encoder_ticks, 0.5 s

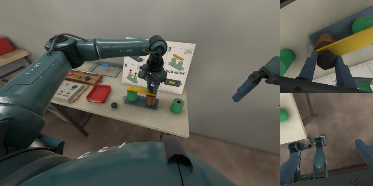R joints 119 63 -96 116 -69 102 -125, 373 -266 247, -1 0 -100, 0 -100 0, 110. L joints 93 23 -91 92 -87 90 -149, 471 61 123, 0 0 -100, 61 80 0, 34. Torso joints 388. Base. Head 16 46. Camera 107 22 467, 67 19 -72, 27 -96 0
3399,2760,955,3370,1262,3207,626,110,3108,2315,1013,3094,1058,3072,355,34,388,0,0,2048,2229,2572

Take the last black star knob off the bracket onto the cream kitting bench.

3399,2760,955,3370,1262,3207,627,110,3117,2318,1003,3100,1063,3060,928,2,388,0,0,2048,2228,2571
